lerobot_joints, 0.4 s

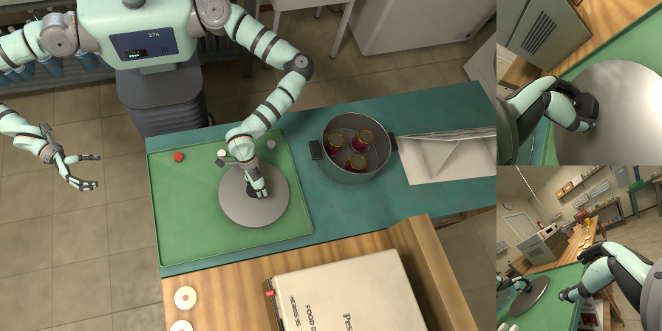R joints 24 86 -31 125 79 -2 81, 460 -197 186, 12 96 -27, 99 -12 -1, 66, tips 13 0 104, 18 78 106, 3 79 105. L joints 70 63 -71 104 71 -91 117, 558 258 48, 0 0 -100, -90 -43 0, 47, tips 12 -10 104, 18 -69 105, 4 -69 105. Torso joints 251. Base. Camera 896 135 1085, -38 11 -92, 20 98 3
{"right_j1.pos": 23.6, "right_j2.pos": 86.1, "right_j3.pos": -31.4, "right_j4.pos": 125.4, "right_j5.pos": 79.1, "right_j6.pos": -2.4, "right_j7.pos": 81.0, "right_grip.pos": 82, "right_thumb_x.pos": 13.0, "right_thumb_y.pos": -0.2, "right_thumb_z.pos": 104.3, "right_index_x.pos": 17.5, "right_index_y.pos": 78.2, "right_index_z.pos": 105.5, "right_middle_x.pos": 3.2, "right_middle_y.pos": 79.1, "right_middle_z.pos": 105.0, "left_j1.pos": 70.0, "left_j2.pos": 62.7, "left_j3.pos": -71.1, "left_j4.pos": 103.7, "left_j5.pos": 70.8, "left_j6.pos": -91.2, "left_j7.pos": 117.0, "left_grip.pos": 58, "left_thumb_x.pos": 12.4, "left_thumb_y.pos": -9.6, "left_thumb_z.pos": 104.5, "left_index_x.pos": 18.0, "left_index_y.pos": -69.2, "left_index_z.pos": 105.4, "left_middle_x.pos": 3.5, "left_middle_y.pos": -68.8, "left_middle_z.pos": 105.3, "t1.pos": 251.1, "forward.pos": 0.0, "left.pos": 0.0, "turn_left.pos": 0.0}

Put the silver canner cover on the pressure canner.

{"right_j1.pos": 23.3, "right_j2.pos": 86.4, "right_j3.pos": -31.2, "right_j4.pos": 125.6, "right_j5.pos": 79.0, "right_j6.pos": -2.1, "right_j7.pos": 81.0, "right_grip.pos": 82, "right_thumb_x.pos": 12.8, "right_thumb_y.pos": -0.7, "right_thumb_z.pos": 104.2, "right_index_x.pos": 17.4, "right_index_y.pos": 78.8, "right_index_z.pos": 105.5, "right_middle_x.pos": 3.1, "right_middle_y.pos": 79.4, "right_middle_z.pos": 105.0, "left_j1.pos": 72.5, "left_j2.pos": 64.8, "left_j3.pos": -69.8, "left_j4.pos": 105.7, "left_j5.pos": 75.2, "left_j6.pos": -94.0, "left_j7.pos": 116.8, "left_grip.pos": 39, "left_thumb_x.pos": 15.6, "left_thumb_y.pos": -43.6, "left_thumb_z.pos": 95.0, "left_index_x.pos": 16.8, "left_index_y.pos": -46.3, "left_index_z.pos": 100.4, "left_middle_x.pos": 3.6, "left_middle_y.pos": -54.8, "left_middle_z.pos": 102.3, "t1.pos": 251.2, "forward.pos": 0.0, "left.pos": -0.2, "turn_left.pos": 0.0}
